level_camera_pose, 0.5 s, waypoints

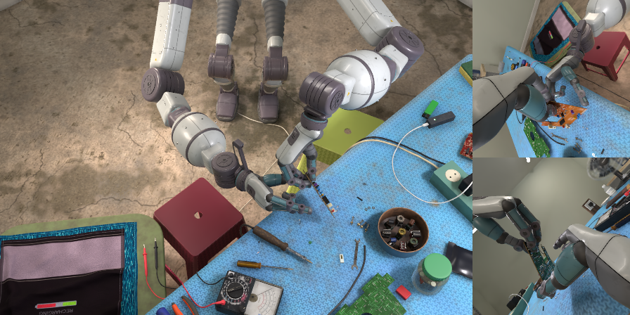R 188 1307 776, 100 -6 -5, -7 -28 -96, 74, tips 22 -5 154, 22 124 154, 8 54 93. L 186 1235 783, 41 87 -25, 88 -30 37, 0, tips 21 -48 153, 29 -64 154, 6 -64 155. Camera 1397, 0 83 56, 100 0 0
R547827444600494495493472404074t500500500i500500500m500500500 L547809446541587475588470537000t500500500i500500500m500500500

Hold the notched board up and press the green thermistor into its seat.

R547825440599510509511478403085t500491498i500506498 L547807446522590463596487524000t505470487i500519491m501510495
